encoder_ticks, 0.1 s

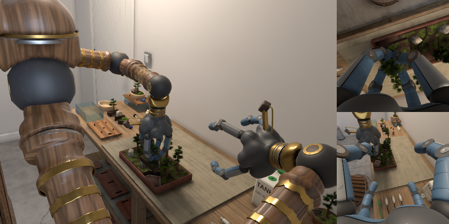R joints 97 56 -74 109 126 -85 73, 533 -395 336, 23 91 -34, 63 -41 -66, 132, tips 0 -76 179, 76 0 179, 0 76 179, -76 0 179. L joints 15 78 -94 116 79 -95 40, 471 -86 151, -1 7 -100, -47 88 6, 3, tips 0 10 179, 14 0 179, 0 -13 179, -9 0 180. Torso joints 398. Base. Camera -12 -808 690, 56 74 -38, 81 -58 6
3146,2689,1211,3292,3481,1086,2876,132,0,-76,179,76,0,179,0,76,179,-76,0,179,2215,2936,981,3369,2944,963,2504,3,0,10,179,14,0,179,0,-13,179,-9,0,180,398,0,0,2048

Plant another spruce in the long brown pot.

3147,2689,1211,3293,3481,1086,2876,132,0,-76,179,76,0,179,0,76,179,-76,0,179,2210,2916,953,3354,2912,986,2488,0,0,0,174,1,2,171,0,-6,175,6,4,170,398,0,0,2048
